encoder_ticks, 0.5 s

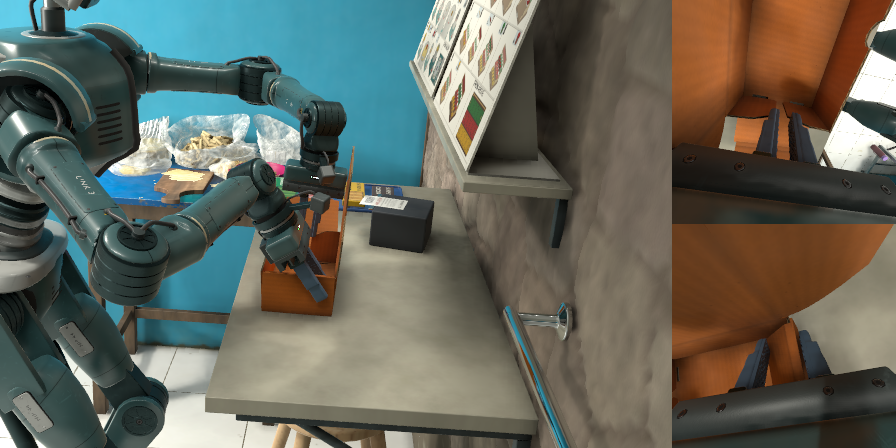R joints 58 48 -70 121 -141 83 73, 489 -176 45, 56 0 -83, -8 -100 -6, 37. L joints 87 15 -90 83 -88 91 -26, 466 19 70, -9 0 -100, -99 6 9, 13. Torso joints 384. Base. Camera 443 -1379 603, 5 94 -35, 100 -3 7
2712,2592,1254,3419,438,2995,2881,37,3038,2220,1026,2992,1047,3081,1755,13,384,0,0,2048

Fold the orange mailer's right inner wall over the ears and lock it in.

2737,2562,1218,3399,418,3077,2846,15,3032,2218,1022,2987,1044,3078,1751,14,383,0,0,2048
